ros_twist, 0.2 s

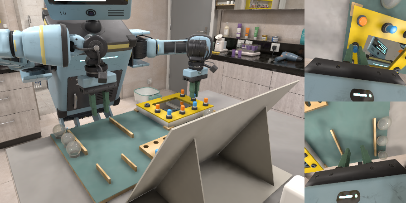R 445 -117 119, 0 0 -100, 5 -100 0, 32. L 413 342 72, 0 0 -100, 6 -100 0, 15. Base. Camera 1111 -360 420, -77 52 -37, 56 83 0

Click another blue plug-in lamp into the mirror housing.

right_twist: {linear: {x: 0.000, y: 0.000, z: 0.000}, angular: {x: 0.00, y: 0.00, z: 0.00}}
right_gripper: {position: 0.032}
left_twist: {linear: {x: 0.000, y: -0.002, z: -0.011}, angular: {x: 0.00, y: 0.00, z: 0.00}}
left_gripper: {position: 0.007}
cmd_vel: {linear: {x: 0.000, y: 0.000}, angular: {z: 0.00}}
